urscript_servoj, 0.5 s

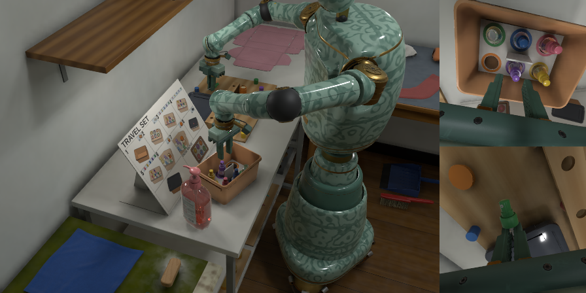R joints 65 69 -76 97 101 -82 9, 461 -404 838, 7 6 -100, -68 74 0, 6. L joints 109 28 -121 100 -104 74 -5, 480 140 906, 0 0 -100, 78 63 0, 31. Torso joints 320. Base. Camera 646 1317 1898, -10 -77 -63, -99 14 -2
servoj([1.1325, 1.2005, -1.3325, 1.6853, 1.7625, -1.4245, 0.1485]) # right
rq_move(242) # right
servoj([1.9041, 0.4915, -2.1164, 1.7377, -1.8191, 1.2998, -0.0826]) # left
rq_move(182) # left
set_torso([0.320])
set_base([0.000, 0.000, 0.0000])

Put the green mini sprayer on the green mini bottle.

servoj([1.0630, 1.1844, -1.2524, 1.9371, 1.5798, -1.1702, -0.3220]) # right
rq_move(255) # right
servoj([1.9420, 0.5564, -2.0585, 1.8643, -1.8640, 1.3953, 0.8216]) # left
rq_move(173) # left
